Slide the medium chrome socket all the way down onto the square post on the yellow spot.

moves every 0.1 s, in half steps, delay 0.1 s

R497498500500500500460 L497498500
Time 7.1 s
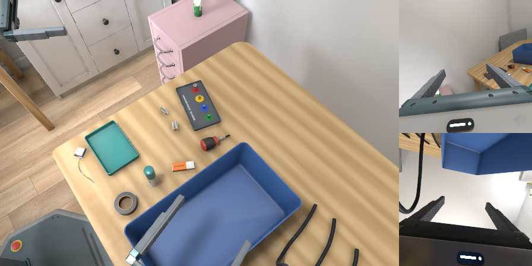C560 R505635282557507582418500557128e452624143 L411628416598507517515517403128e324693360

R494502511499496499460
R489506527496490498460
R480518552492480500460
R470526577486468499460
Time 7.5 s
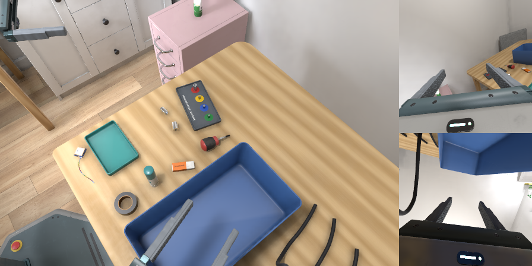C560 R504636284555508583416501555070e453624144 L411628415598507517515517403128e324692361

R463532595483462499477
R460532598482460498500
R460532595483460499500
R462530588485462498500
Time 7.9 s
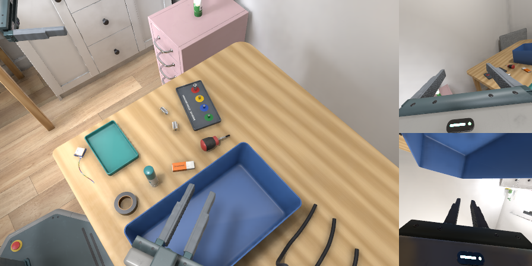C560 R499641299538515591407506537032e461625152 L411628416598507517515517403128e324692361

R463530584485464498500
R465530582485464498500
R465530582485464498500
R466528581483464499500
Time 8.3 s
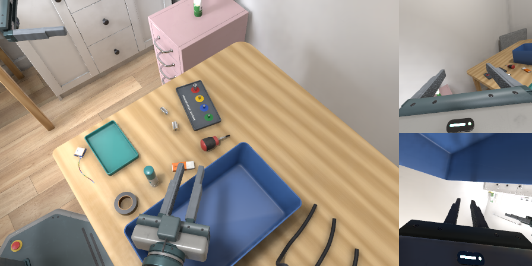C560 R493647313518523596402509517032e473621163 L411628416598507517515517403128e324692361

R465530582483464499500
R465530582482464498500
R462534585482462498500
R461536591480460496500
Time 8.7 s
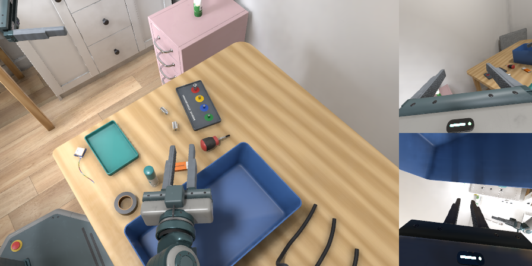C560 R488652327499531595401510496032e485609179 L411628416598507517516517403128e324692361

R460538595479456498500
R460540598477456496500e542372701
R461540596477456496500e524382710
R460538595479456495500e505404714
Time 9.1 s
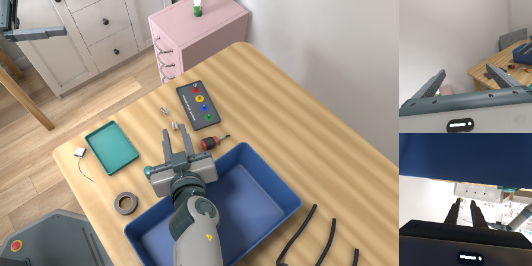C560 R481659344474542587406509468032e496586213 L411628416598507517516517403128e324692361

R461538593480456496500e490438703
R461542593480458496500e479472689 L499498499
R460552592480460496500e474518672
R461562591482464498500e471554650
